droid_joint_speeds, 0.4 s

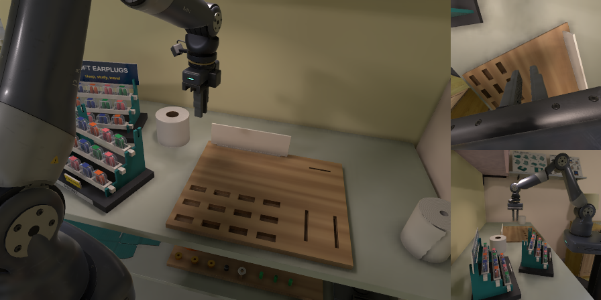R joints -4 38 75 1 66 -94, 557 35 935, -1 1 -100, 99 13 0, 16. Torso joints 463. Base. Camera -40 -365 1320, 72 39 -58, 50 -86 5

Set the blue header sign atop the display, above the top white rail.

[0.34, 0.58, -0.89, 0.00, 0.30, -0.57, 0.86, 0.000, 0.000, 0.000, 0.000]
